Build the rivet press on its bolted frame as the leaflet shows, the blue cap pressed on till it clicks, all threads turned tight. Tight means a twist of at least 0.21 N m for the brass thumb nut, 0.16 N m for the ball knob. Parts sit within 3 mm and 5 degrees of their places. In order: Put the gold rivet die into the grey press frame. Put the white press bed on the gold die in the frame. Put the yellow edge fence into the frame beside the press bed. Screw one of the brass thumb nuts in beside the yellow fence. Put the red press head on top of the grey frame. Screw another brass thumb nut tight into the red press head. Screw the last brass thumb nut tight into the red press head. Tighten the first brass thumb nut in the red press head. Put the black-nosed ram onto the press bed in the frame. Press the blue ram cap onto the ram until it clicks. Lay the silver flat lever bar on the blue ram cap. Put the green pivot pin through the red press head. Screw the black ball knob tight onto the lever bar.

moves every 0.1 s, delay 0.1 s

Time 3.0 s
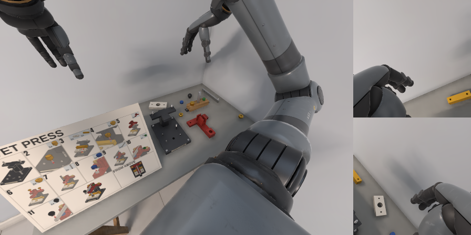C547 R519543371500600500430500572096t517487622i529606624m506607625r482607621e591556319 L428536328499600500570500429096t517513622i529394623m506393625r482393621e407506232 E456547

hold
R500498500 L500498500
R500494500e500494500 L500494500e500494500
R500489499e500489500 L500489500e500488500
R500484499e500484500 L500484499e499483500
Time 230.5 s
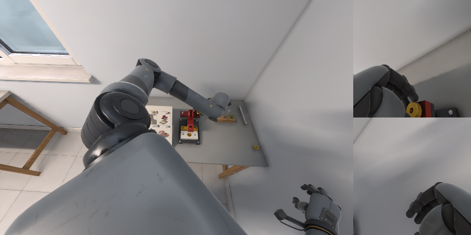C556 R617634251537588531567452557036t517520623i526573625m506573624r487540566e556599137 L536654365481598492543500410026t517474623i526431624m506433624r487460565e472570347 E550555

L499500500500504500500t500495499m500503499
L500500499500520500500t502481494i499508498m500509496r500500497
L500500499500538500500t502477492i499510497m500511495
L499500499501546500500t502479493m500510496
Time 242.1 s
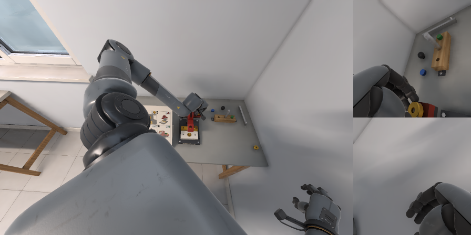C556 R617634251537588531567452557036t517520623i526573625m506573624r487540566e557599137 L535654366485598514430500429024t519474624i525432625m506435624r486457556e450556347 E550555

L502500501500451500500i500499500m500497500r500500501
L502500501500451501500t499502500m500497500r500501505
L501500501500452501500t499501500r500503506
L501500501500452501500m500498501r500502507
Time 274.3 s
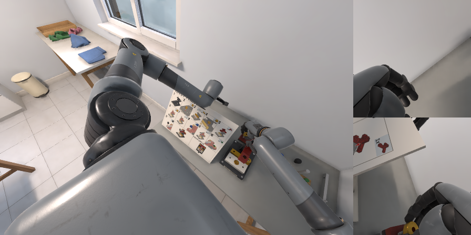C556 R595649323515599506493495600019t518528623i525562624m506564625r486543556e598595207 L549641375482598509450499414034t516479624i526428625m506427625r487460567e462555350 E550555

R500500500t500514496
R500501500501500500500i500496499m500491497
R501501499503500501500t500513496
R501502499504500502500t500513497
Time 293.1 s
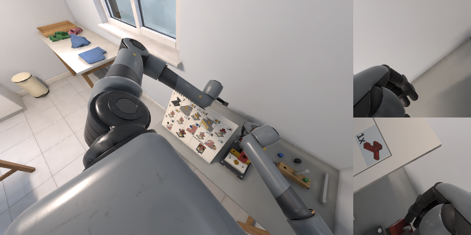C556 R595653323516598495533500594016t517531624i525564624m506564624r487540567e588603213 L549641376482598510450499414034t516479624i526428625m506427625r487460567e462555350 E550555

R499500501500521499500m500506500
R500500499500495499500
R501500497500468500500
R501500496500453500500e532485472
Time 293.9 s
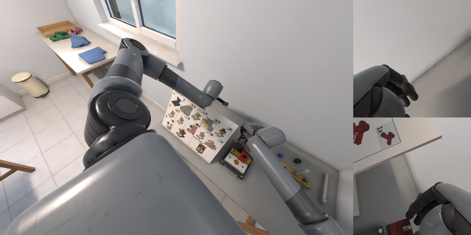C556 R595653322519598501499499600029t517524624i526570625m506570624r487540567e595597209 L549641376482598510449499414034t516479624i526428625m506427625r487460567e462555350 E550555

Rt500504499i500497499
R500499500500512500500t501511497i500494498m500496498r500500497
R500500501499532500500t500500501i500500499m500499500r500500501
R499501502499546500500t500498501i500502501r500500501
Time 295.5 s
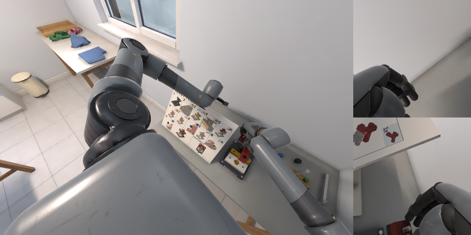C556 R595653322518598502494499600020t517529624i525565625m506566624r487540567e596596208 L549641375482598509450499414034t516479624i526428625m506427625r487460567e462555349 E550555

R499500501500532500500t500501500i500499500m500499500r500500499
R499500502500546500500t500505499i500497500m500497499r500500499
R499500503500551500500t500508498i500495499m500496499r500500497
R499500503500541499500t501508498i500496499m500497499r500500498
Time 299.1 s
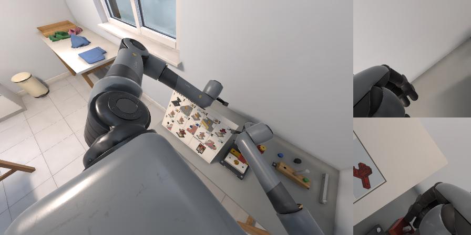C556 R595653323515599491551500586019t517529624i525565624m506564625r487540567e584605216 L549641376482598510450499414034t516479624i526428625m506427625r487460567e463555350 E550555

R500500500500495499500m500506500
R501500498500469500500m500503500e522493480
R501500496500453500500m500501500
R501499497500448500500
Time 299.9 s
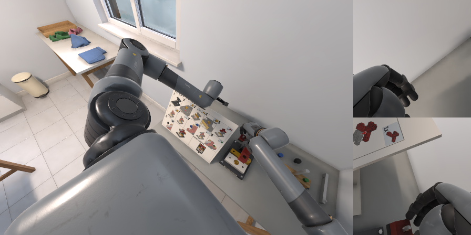C556 R595653322519598502495499600024t517527624i525568625m506567625r487540567e595597208 L549641376482598509449499414034t516479624i526428625m506427625r487460567e462555350 E550555

R500500500500512500500t501512497i500494499m500494498r500500498
R500500501500532500500t500501500i500499500m500498500r500500499
R499501502500546500500t501508498i500496499m500495499r500500498
R499500503500551500500t500494502i500501501m500502501r500500501
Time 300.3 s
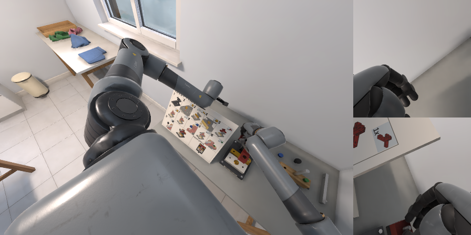C556 R595653322517598498516500599012t517535622i525563624m506562623r487540566e591601210 L549641376482598510450499414034t516479624i526428625m506427625r487460567e462555350 E550555

R499499503500541499500t500489501i501507500m500508500
R499499501500521499500i501508501m500510501
R500500499500495499500
R501501497500469500500m500502500e523493479
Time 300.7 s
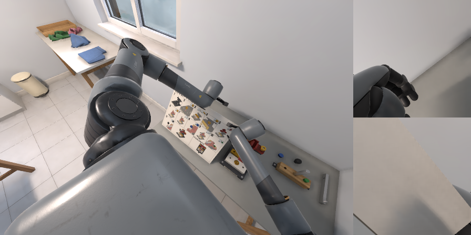C556 R595653323513598489565500576026t517526623i525569624m506569624r487540566e580606219 L549642375482598509450499414034t516479624i526428625m506427625r487460567e463555349 E550555

R501500497500453500500
R501499497500447500500
R500499498501459500500t500505500i499494500m500495500
R500498500501481501500
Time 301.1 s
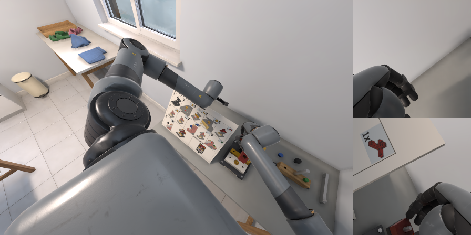C556 R595653322518598498511500599032t517523623i526571625m506571624r487540566e591601210 L549641376482598510449499414034t516479624i526428625m506427625r487460567e462555350 E550555

hold
Rt500503499i500497499
R500500500500512500500t501512497i499493498m500495498r500500498
R500501501500532500500t500499500i500499500m500499500r500500501
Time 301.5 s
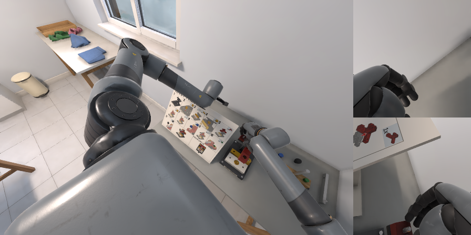C556 R595653322518598501497499600020t517529623i525564624m506566624r487540566e594599209 L549641375482598509450499414034t516479624i526428625m506427625r487460567e462555350 E550555

R499501502500546500500t501507499i500496499m500496499r500500499e470520519
R499499503500551500500t499495502i500504501m500501501r500500501
R499499503500540499500t499491501i501509501m500507501
R499500501500521499500t499490501
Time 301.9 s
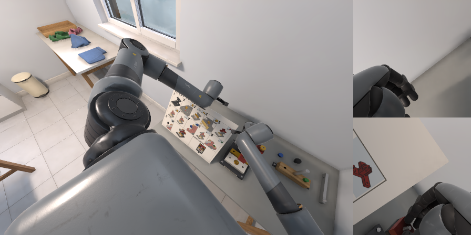C556 R595653323514599491551500586012t518533622i525561624m506563624r487540566e584605216 L549641376482598510450499414034t516479624i526428625m506427625r487460567e462555350 E550555

R500500499500495499500
R501500497500468499500
R501500496500452500500e533486471
R501499497500448501500e538476476
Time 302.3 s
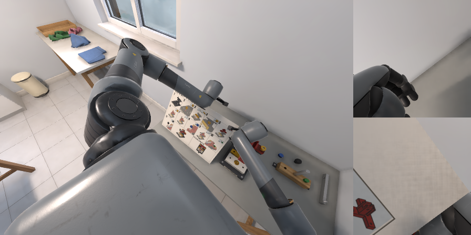C556 R595653322516598491548500588031t517524623i526571625m506571625r487540566e584606215 L549642375482598509450499414034t516479624i526428625m506427625r487460567e463555349 E550555

R500498499501460500500t500505500i499494499m500495500
R500498500501481500500
Rm500495500
Rt501508498i500496499m500496498r500500499
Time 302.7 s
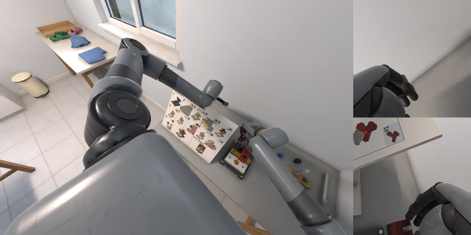C556 R595653322519598502495499600024t517527623i525566624m506567625r487540566e595598208 L549641376482598509450499414034t516479624i526428625m506427625r487460567e462555350 E550555

R500500500500512501500t500501500i500499500m500499500r500500501
R500501501500532501500t501505499i500498500m500497499r500500499
R499501502500546500500t501512497i500494499m500493498r500500497
R499499503500551499500t500501500i500500501m500499500r500499500
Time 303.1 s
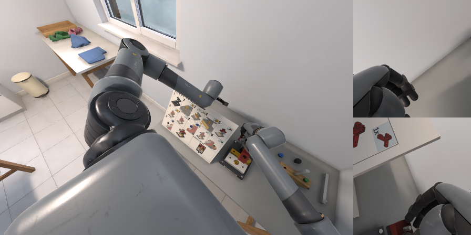C556 R595653322517598498516500599017t517531623i525564624m506564624r487540567e590602210 L549641376482598510450499414034t516479624i526428625m506427625r487460567e462555350 E550555

R499499503500541499500t500496501i500502501m500502501r500500501
R499499501500521499500t499490502i501507501m500506501
R501500499500495499500t500490501i501507500m500507501e506497496
R502500497500468500500t500492501i501506500m500507501
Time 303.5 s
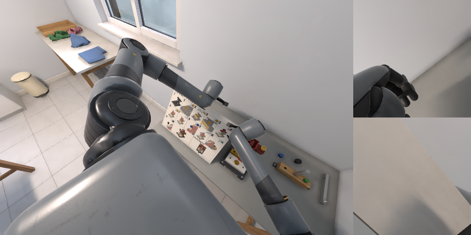C556 R595653323513598488566500576016t517531623i525564625m506564624r487540566e580607219 L549641375482598509450499414034t516479624i526428625m506427625r487460567e463555349 E550555

R501500497500452500500m500504500
R500499497501448500500i500502500m500502500e536478475
R500498498501459500500t500503500i500499500m500499500
R500499500501480500500t500513498i500494499m500494499r500500499
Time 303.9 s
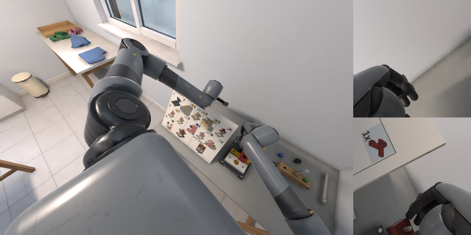C556 R595653323518598498512500599030t517524624i526570625m506570625r487540566e591601210 L549641376482598510449499414034t516479624i526428625m506427625r487460567e462555350 E550555

R499500501500495501500t500504500i500498500m500498500r500500501
Rt500503499i500498499m500498499r500500501
R500499500500512500500t501513495i499492498m500493497r500500498
R500500501500532500500t503526490i499486496m500487495
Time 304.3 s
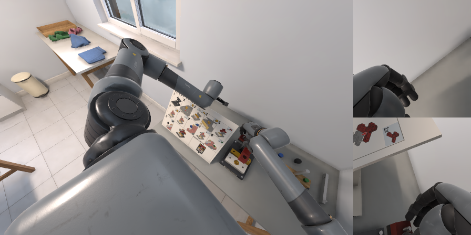C556 R595653322518598502494499600020t517530623i525567624m506567624r487540567e595598208 L549641375482598509450499414034t516479624i526428625m506427625r487460567e462555350 E550555

R499500502500546500500t500496501i500501501m500501501r500499500
R499499503500551500500t500497502i500504501m500502502r500500501
R499500504500541499500t500494502m500504502r500500501
R500500502500521499500t500494501i500504500m500503500
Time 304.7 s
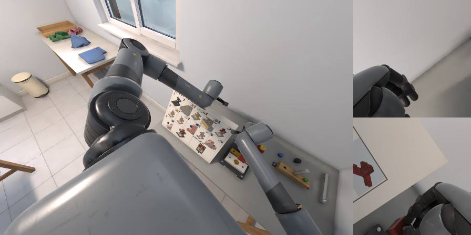C556 R595653323514599491551500586011t517536622i525563624m506563623r487540566e583606216 L549641376482598510450499414034t516479624i526428625m506427625r487460567e463555350 E550555

R501500499500495499500t499489502i501506501m500506501r500500501e506498496
R501499497500468499500t499488502i501506501m500507501
R501500496500452500500
R500499497500448501500t500496500m500502500e536478475
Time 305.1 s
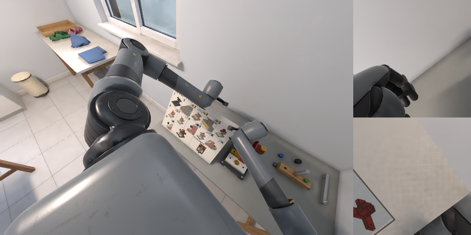C556 R595653322516598491548500588025t517527624i525569624m506569624r487540567e584605215 L549641375482598509450499414034t516479624i526428625m506427625r487460567e463555349 E550555

R500499499501459501500t500505500i500496500m500495500
R500499500501480500500m500495500
Ri500495500m500495500
Rt501505499i500498500
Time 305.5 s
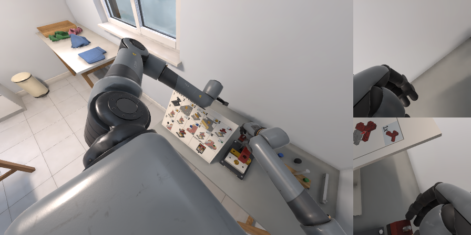C556 R595653322519598502495499600024t517527624i525567625m506567625r487540567e594598208 L549641375482598509450499414034t516479624i526428625m506427625r487460567e462555350 E550555

Rt501511497i500495499m500495498r500500498
Rt500499500i500499500m500499500r500501500
Rr500501500
Rt499494501m500502501r500500501
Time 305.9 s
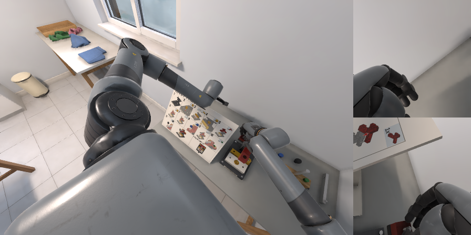C556 R595653322519598502494499600012t517535622i525563624m506563624r487540566e595598208 L549641376482598509450499414034t516479624i526428625m506427625r487460567e462555350 E550555

R500500500500504500500i500501500
R500500501500522500500
R499500502500540500500
R499499503500549500500
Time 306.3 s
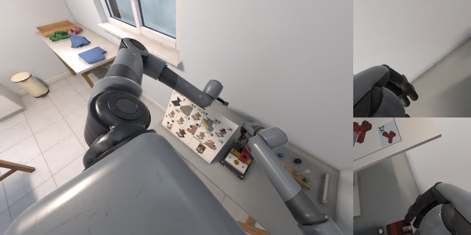C556 R595653322518598499508499600019t516529623i525564624m506564624r487540567e592601209 L549641376482598509450499414034t516479624i526428625m506427625r487460567e462555350 E550555

R499499503500548500500t500497500i500504500m500503500e469511529
R499499502500531499500t500494500i501506500m500506500
R500499501500509498500
R501500498500481499500
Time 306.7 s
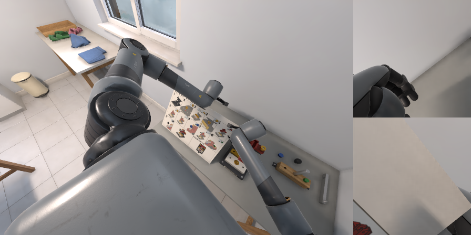C556 R595653323513598489564500577024t516527623i525567624m506567624r487540567e580606219 L549641375482598509450499414034t516479624i526428625m506427625r487460567e463555349 E550555

R501500497500459500500
R501500496500449500500e535483472
R501499497501451500500t500503500i500498500m500497500e536475479
R500499499501470501500t500505500i500496500m500495500
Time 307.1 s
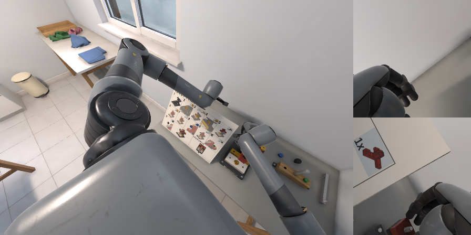C556 R595653323518598496521500598031t516523623i526570624m506570625r487540567e589603211 L549641376482598509449499414034t516479624i526428625m506427625r487460567e462555350 E550555

R500498501501489501500m500495500
R499499501500498501500t500504500i500496500
R500499500500504500500t501508498i500497499m500496498r500500499
R499500500500522500500t501500500i500499500m500499500r500499500
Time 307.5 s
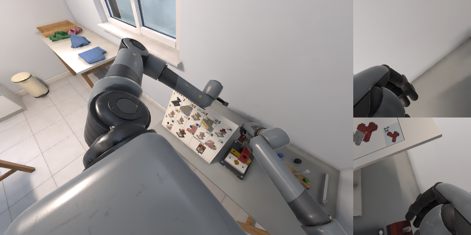C556 R595653322518598502494499600022t516528623i525566624m506565625r487540567e595598208 L549641375482598509450499414034t516479624i526428625m506427625r487460567e462555349 E550555

R499501501500540500500t501505499i500497500m500497499r500500499
R499500503500549500500t501513496i499493498m500493498r500500497
R499499503500548500500t500494501i500504501m500506501r500501500
R499499502500531499500t499489502i501508501m500509502r500500501
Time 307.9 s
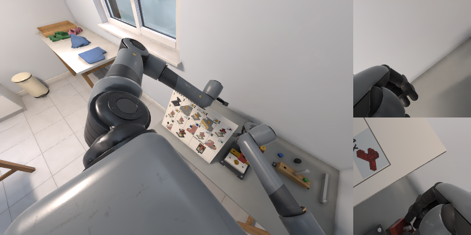C556 R595653323516599493542500591011t518534622i525562624m506562623r487540566e584605214 L549641376482598510450499414034t516479624i526428625m506427625r487460567e462555350 E550555

R500500500500509499500t499485503m500511502
R502500498500481499500m500505500e515496487
R501500497500459500500m500501500
R501500496500449500500t500499500
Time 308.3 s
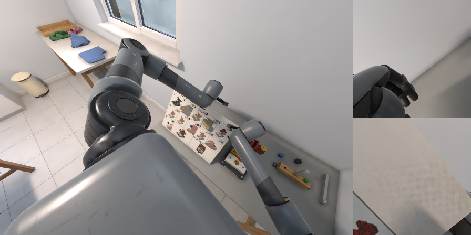C556 R595653322516598491548500588031t517523624i526570625m506571625r487540566e585605213 L549641375482598509450499414034t516479624i526428625m506427625r487460567e463555349 E550555

R501499498501451500500t500506500i500496500m500497500e534475480
R500498500501470500500i499494500m500494500
hold
R499500500500498501500t501509498i500495499m500495499r500500499
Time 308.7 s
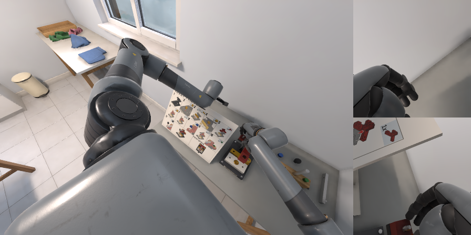C556 R595653322519598502496499600025t517527624i525567625m506569625r487540566e594599209 L549641376482598510450499414034t516479624i526428625m506427625r487460567e462555350 E550555

R500499500500503501500t500501500i500499500m500498500r500500501
R500500500500521500500
R499501501500541500500r500500501
R499500503500550500500
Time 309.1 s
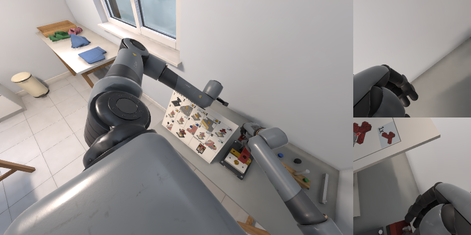C556 R595653322518598499507499600017t517531623i525564625m506564625r487540567e592601209 L549642376482598509450499414034t516479624i526428625m506427625r487460567e462555350 E550555

R499499503500548499500t500497500i500502500m500502500
R499499502500531499500t500494500i501506500m500506500
R500500500500509499500t500494500
R502500498500481500500e516496487
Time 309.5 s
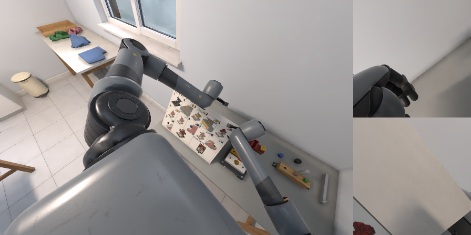C556 R595653323513598489564500577023t517527624i525566625m506566625r487540567e579607219 L549642375482598509450499414034t516479624i526428625m506427625r487460567e463555349 E550555

R501500497500459500500
R501500496500449500500
R500499497500451500500t500505500i500496500m500497500e535475480
R500498499501469500500t501506499i500497499m500498499r500500499
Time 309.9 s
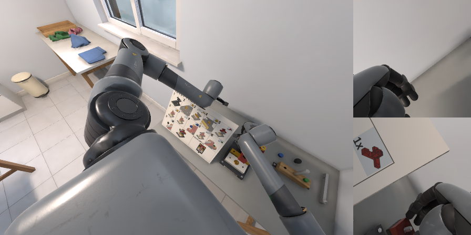C556 R595653323518598496521500598031t517523624i526570625m506570625r487540567e588603211 L549641376482598510449499414034t516479624i526428625m506427625r487460567e462555350 E550555

Rt502518496i499492498m500492497r500500498
Rt500502500i500497500m500496500r500500499
R500500500500504501500t501510497i500495499m500495499r500500499
R500500501500522501500t499494502i500501501m500501502r500500501
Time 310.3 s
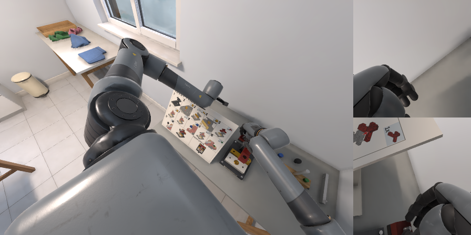C556 R595653322518598502494499600013t518535622i525564624m506564623r487540566e594598208 L549641375482598509450499414034t516479624i526428625m506427625r487460567e462555350 E550555

R499500502500540500500m500501501
R499500502500549499500
R499500503500548499500t500494500i500503500m500503500
R499499502500531499500t500493500i501506500m500506500
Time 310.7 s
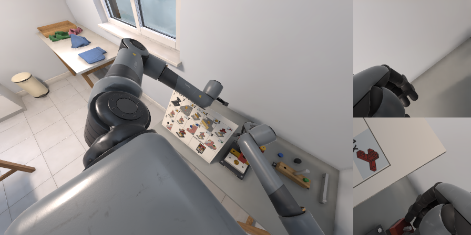C556 R595653323516599493542500591018t517530624i525565625m506565625r487540567e584606214 L549641376482598510450499414034t516479624i526428625m506427625r487460567e462555350 E550555

R500500500500509499500
R502500498500481500500e515496487
R501500497500459500500
R501499496500450500500
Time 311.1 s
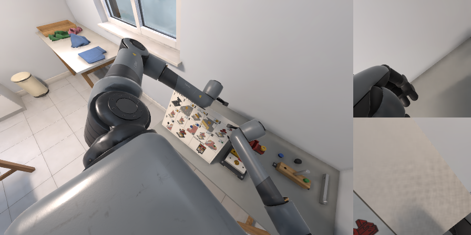C556 R595653323515598490555500583030t517524624i526570625m506570625r487540567e582606216 L549642375482598509450499414034t516479624i526428625m506427625r487460567e463555349 E550555

R500499497500451500500t500504500i500497500m500497500e535476480
R500499499501469500500t500505500i500495500m500495500
Rt500505500m500495500
Rt500504499i500499499m500498499
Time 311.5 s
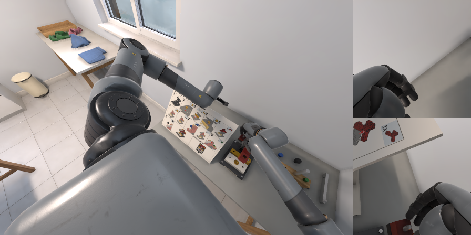C556 R595653322519598502496499600026t517526624i525568625m506568625r487540567e594599208 L549641376482598510450499414034t516479624i526428625m506427625r487460567e462555350 E550555

R500499501500504501500t501513496i500494498m500494497r500500498
R500499501500521500500t500502500i500499500m500498500r500501500
R499500502499540500500t501509498i500495500m500495499r500500498
R499500502500550500500t501513496i499493499m500493498r500500497
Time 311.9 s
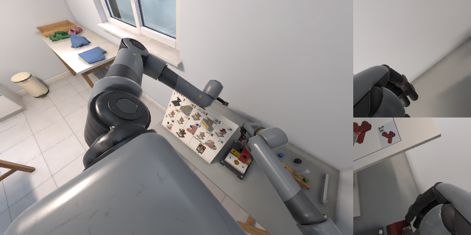C556 R595653322518598500507499600011t517535622i525563623m506563623r487540566e591601209 L549641376482598509450499414034t516479624i526428625m506427625r487460567e462555350 E550555

R499500503500548499500t502517493i499491497m500491496r500500497
R499500502500531499500t501507498i500497499m500497499r500500499
R501499500500509499500t500493501i501508501m500506501r500500502
R503501498500481499500t499480504i501513502m500513503r500500504e515495486
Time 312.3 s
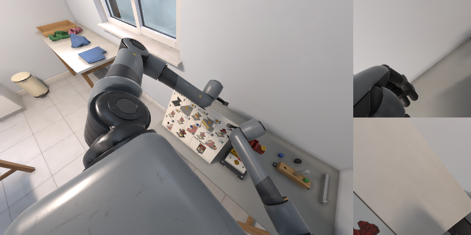C556 R595653323513599489564500577000t518544619i524556622m506557621r487541563e579607219 L549641375482598509450499414034t516479624i526428625m506427625r487460567e463555349 E550555

R502502497500459500500t498479504i501512502m500513503r500500503
R501500496500450500500
R500499497500451500500t500500501i500499501m500497501
R500498499501469500500t500505500i500496500m500495500e524481490
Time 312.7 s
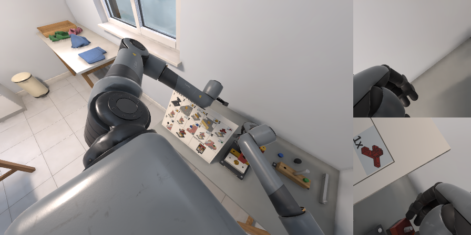C556 R595654323518598496521500598030t517524623i526570624m506570625r487540567e588604211 L549641376482598510449499414034t516479624i526428625m506427625r487460567e462555350 E550555

Ri500495500m500495500
R499500500500498501500t500506499i500498499m500498499
Rt501512497i500496499m500496498r500500498
R500499500t500501500i500499500m500498499r500499500
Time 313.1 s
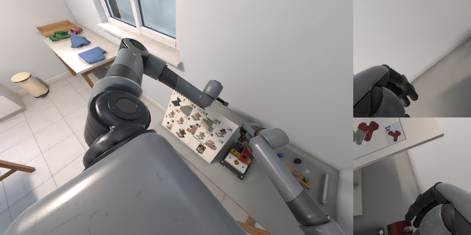C556 R595654322518598502494499600020t517529623i525566624m506565625r487540567e594599208 L549642375482598509450499414034t516479624i526428625m506427625r487460567e462555349 E550555

Rt501505499i500496500m500496499r500500498
Rt500494502i500501501m500502501r500500501
R500500500m500502501
R500500500500512500500
